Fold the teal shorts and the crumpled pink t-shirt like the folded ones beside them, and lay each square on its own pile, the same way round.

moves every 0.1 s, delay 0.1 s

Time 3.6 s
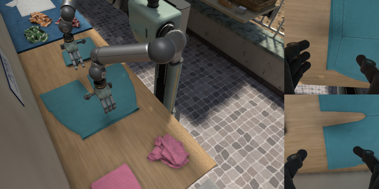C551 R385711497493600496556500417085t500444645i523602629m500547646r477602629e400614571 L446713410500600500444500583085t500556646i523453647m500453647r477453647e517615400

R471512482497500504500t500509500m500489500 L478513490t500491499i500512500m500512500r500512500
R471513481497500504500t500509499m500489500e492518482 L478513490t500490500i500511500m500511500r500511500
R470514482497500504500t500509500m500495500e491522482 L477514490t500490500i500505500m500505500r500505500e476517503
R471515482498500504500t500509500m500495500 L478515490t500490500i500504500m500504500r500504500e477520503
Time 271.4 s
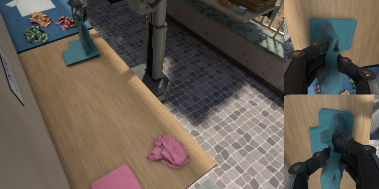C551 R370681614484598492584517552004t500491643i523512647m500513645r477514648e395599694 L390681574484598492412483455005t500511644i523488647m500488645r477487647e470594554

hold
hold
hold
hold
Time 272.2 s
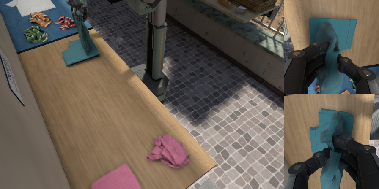C551 R369681615484598492584518552004t500491643i523512647m500513645r477514648e394599695 L389681575485598492412483456005t500511644i523488647m500488645r477487647e470594554

hold
hold
hold
hold
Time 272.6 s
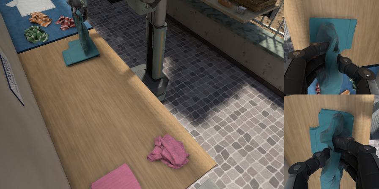C551 R369681615484598492584518552004t500491643i523512647m500513645r477514648e394599695 L389681575485598492412483456005t500511644i523488647m500488645r477487647e470594554

hold
hold
hold
hold
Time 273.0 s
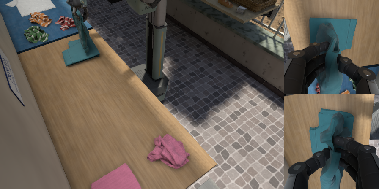C551 R369681615484598492584518552004t500491643i523512647m500513645r477514648e394599695 L389681575485598492412483456005t500511644i523488647m500488645r477487647e470594554

hold
hold
hold
hold
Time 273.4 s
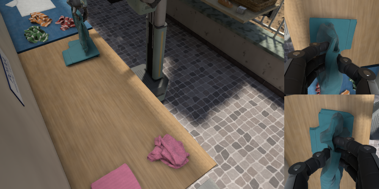C551 R369681615484598492584518552004t500491643i523512647m500513645r477514648e394599695 L389681575485598492412483456005t500511644i523488647m500488645r477487647e470594554

hold
hold
hold
R497499497500500501500 L497499498500500501500
R491499494500500502500 L492499494500500502500
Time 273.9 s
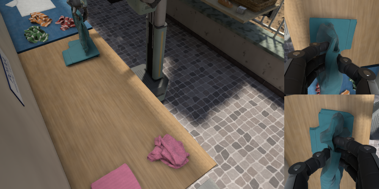C551 R369681615484598492584518552004t500491643i523512647m500513645r477514648e394599695 L389681575485598492412483456005t500511644i523488647m500488645r477487647e470594554

R487499491499500502500 L488499491499500502500
R485499490499500502500 L486499490498500502500
R484500490499500503500 L484500490498500503500
R482500488498500504500 L482499489499500504500
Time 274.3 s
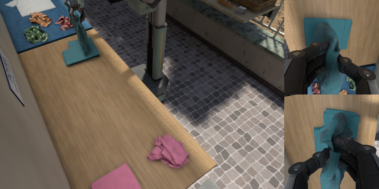C551 R364681612482598491583520552004t500491643i523512647m500513645r477514648e394600691 L384681572482598491413480456005t500511644i523488647m500488645r477487647e468596555

R481499487498499504500 L481499487499500504500
R479499486498499503500 L479499486498499504500
R477499485498500503500 L478500486498500503500
R476500485498500504500 L477500486498500503500
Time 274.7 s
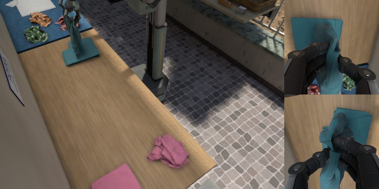C551 R355681605478597488582525552004t500491643i523512647m500513645r477514648e394602685 L375681566477597488414474456005t500511644i523488647m500488645r477487647e464598556

R476500484498500504500 L476500485498500504500
R476500484498500504500 L475500485498500505500e484515503
R475500484498500504500 L475499485498500504500e483516504
R475500485498500504500 L475500485498500504500m500517492e482516507
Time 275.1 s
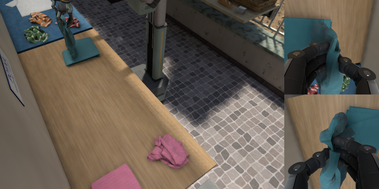C551 R343682598473595486580530551004t500491643i523512647m500513645r477514648e393605677 L364682559472595486416469456005t500511644i523488647m500488645r477487647e458602558

R476502486498500504500 L475501485498500504500e481519506
R476502487498500504500 L476502487498500504500e481521506
R476503487498500504500 L477503488498500503500
R478503488498500503500 L478503489498500503500
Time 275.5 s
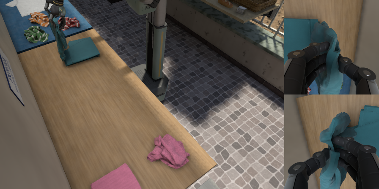C551 R330683590468593483578536551004t500491643i523512647m500513645r477514648e394612666 L351683551468593483417464457005t500511644i523488647m500488645r477487647e449611562

R479504490499500503500 L480503490498500503500e481523511
R481504491499500503500 L481503491499500503500
R483504492499500503500e499524478 L483504492499500503500
R484504493e500528477 L484504492e482525518
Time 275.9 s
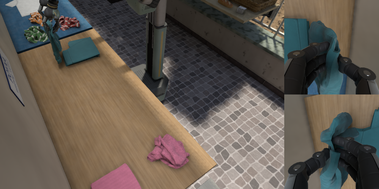C551 R321685585465592482577540550004t500491643i523512647m500513645r477514648e394619658 L341685546465592482419460458005t500511644i523488647m500488645r477487647e442619566

R487504495499500502500e503525477 L487504494499500502500e481526519
R490503496e505520480 L490503496
R496501499e504513486 L496500498
R501498501 L501498501499500501500
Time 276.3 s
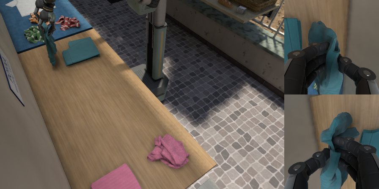C551 R315687583463591481576541550004t500491643i523512647m500513645r477514648e395625652 L335687544463591481419459458005t500511644i523488647m500488645r477487647e438626571

R503498502499501501500 L504498501
hold
hold
hold
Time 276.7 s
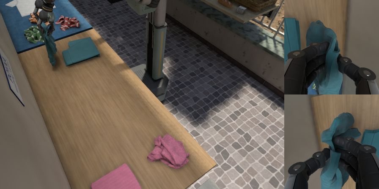C551 R315687582462591480576542549004t500491643i523512647m500513645r477514648e395625652 L335687544463591480420458458005t500511644i523488647m500488645r477487647e437626572

hold
R503499503 L504499501
L505499501
R503500503
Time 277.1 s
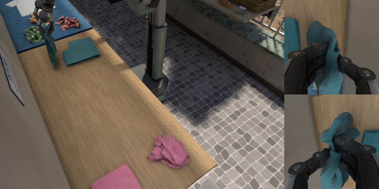C551 R314687582462591481576542549004t500491643i523512647m500513645r477514648e394625653 L335687544463591480420458458005t500511644i523488647m500488645r477487647e438626571

R503500502
hold
R502499502500500500500
hold
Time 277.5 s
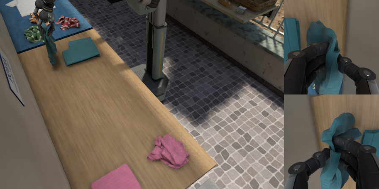C551 R315687582462591480576542549004t500491643i523512647m500513645r477514648e394625653 L335687544463591480420458458005t500511644i523488647m500488645r477487647e438626571

hold
hold
R504503503 L505504501
R505508504 L506508502500500501500
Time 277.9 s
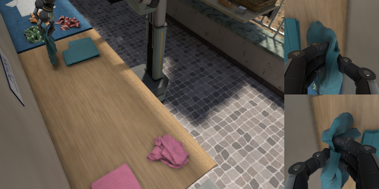C551 R314687582462591481576542549004t500491643i523512647m500513645r477514648e394625652 L335687544463591480420458458005t500511644i523488647m500488645r477487647e438626571

R506510504499500501500 L507510503
R507509504 L507509503500500501500
R508508505500500501500 L509509504499500501500
R509508505500500501500 L510508504
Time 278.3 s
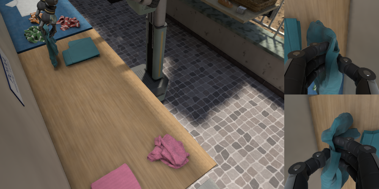C551 R316692583462590480576543549004t500491643i523512647m500513645r477514648e391624658 L336692544462590480420457458005t500511644i523488647m500488645r477487647e440625566

R512508506499500501500 L512508505500500501500
R514508507499500501500 L514508506500500501500
R515507508499500501500 L515507508
R516508508 L516507508499500501500
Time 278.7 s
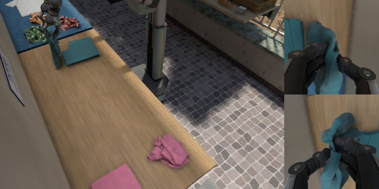C551 R320696586461590479575544549004t500491643i523512647m500513645r477514648e388623665 L340696546461590480421456458005t500511644i523488647m500488645r477487647e444623559

R516509508499500501500 L516508508499500502500
R516510508 L517510508
R517510509500500501500 L517511508500500501500
R518510509499500502500 L517511509500500502500
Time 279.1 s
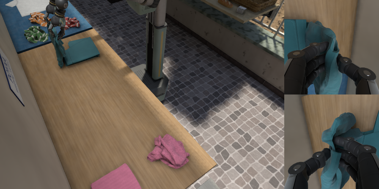C551 R326700589459589478574546549004t500491643i523512647m500513645r477514648e385622672 L347700550459589478422454459005t500511644i523488647m500488645r477487647e449622552

R517511509 L518511509499500502500
R518512510499500501500 L519511509
R518512509499500502500 L518512509499500501500
R518512509 L518513509499500502500
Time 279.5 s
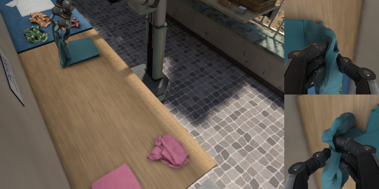C551 R334706593457587477573549548004t500491643i523512647m500513645r477514648e383622680 L355706554457587477423451459005t500511644i523488647m500488645r477487647e453623545

R519513509499500502500 L518512509
R519513510 L519512509500500502500
R519513510499500502500 L519513509499500502500
R518513510499500502500 L519514509499500502500
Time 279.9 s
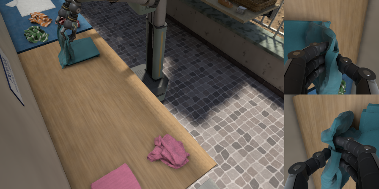C551 R341711596455586476572551547004t500491643i523512647m500513645r477514648e381624683 L361711557455586476424449460005t500511644i523488647m500488645r477487647e455624542

R518514509499500502500 L519514510499501502500
R518514509499500502500 L518514509499500502500
R518514509499500502500e498505501 L518514509499500502500
R518514509499500502500e499504499 L518514509499500502500
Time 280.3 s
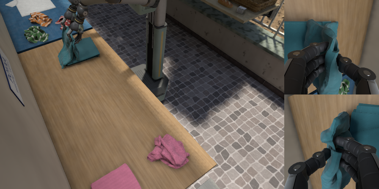C551 R348718600452584475570554547004t500491643i523512647m500513645r477514648e380626686 L369718561452584475426446461005t500511644i523488647m500488645r477487647e457626539

R517514509499500502500 L518514508499500503500
R517515509499500502500 L517515508498500503500e497506500
R516514508499500503500 L516514508e495506502
R516515508499500503500 L516514509499500502500e496507501
